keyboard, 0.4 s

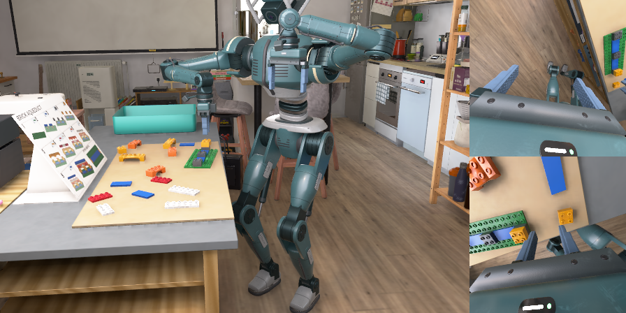R -125 406 1732, 1 100 -2, 9 2 100, 44. L 166 185 1382, -1 100 0, -76 -1 65, 110. Base. Camera 487, 0 29 96, 100 2 0

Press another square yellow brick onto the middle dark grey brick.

R> a1 f24 w36
